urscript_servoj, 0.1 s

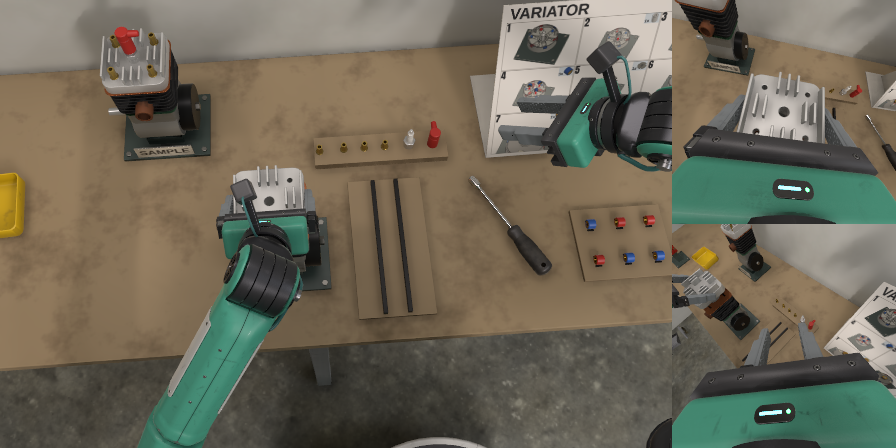R joints 58 74 -22 124 -96 79 23, 543 -363 362, 71 28 -64, 37 -93 0, 42. L joints 62 12 -47 104 -146 87 32, 676 -34 248, 67 -38 -63, -49 -87 0, 106. Torso joints 556. Base. Camera 305 87 1113, 31 -20 -93, -55 -83 -1
servoj([1.0155, 1.2964, -0.3909, 2.1564, -1.6829, 1.3800, 0.3929]) # right
rq_move(158) # right
servoj([1.0861, 0.2172, -0.8193, 1.8131, -2.5434, 1.5171, 0.5653]) # left
rq_move(10) # left
set_torso([0.556])
set_base([0.000, 0.000, 0.0000])

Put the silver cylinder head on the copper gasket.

servoj([1.0146, 1.2976, -0.3903, 2.1574, -1.6825, 1.3790, 0.3932]) # right
servoj([1.0773, 0.2212, -0.8231, 1.8181, -2.5501, 1.5086, 0.5671]) # left
rq_move(33) # left
set_base([0.000, 0.000, 0.0003])
